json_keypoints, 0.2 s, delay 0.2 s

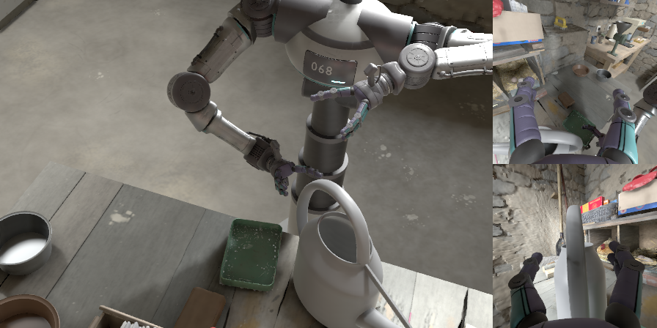R 301 9 965, 60 72 35, 77 -64 0, 75, tips 0 -43 96, 8 43 97, -8 43 97. L 348 53 1208, 69 -66 -29, -69 -73 2, 83, tips 0 50 96, 8 -49 97, -8 -49 97. Camera 1105 168 1889, -64 -22 -73, -35 94 2
{"right": {"points": [229.6, -78.1, 922.5, 264.6, 38.7, 964.7, 337.5, -21.5, 964.9], "thumb": [0.0, -43.2, 96.3], "index": [7.6, 42.6, 97.0], "middle": [-7.6, 42.5, 96.9]}, "left": {"points": [264.6, 132.9, 1243.0, 312.2, 16.0, 1209.3, 382.9, 91.0, 1206.7], "thumb": [0.0, 50.0, 96.0], "index": [7.6, -49.4, 96.7], "middle": [-7.6, -49.4, 96.7]}}

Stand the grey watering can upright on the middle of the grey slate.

{"right": {"points": [199.5, -112.6, 959.2, 238.9, 7.3, 985.4, 311.0, -53.6, 985.8], "index": [7.6, 42.5, 97.1], "middle": [-7.6, 42.5, 97.0]}, "left": {"points": [264.5, 132.8, 1242.9, 312.0, 15.9, 1209.2, 382.8, 91.0, 1206.6]}}
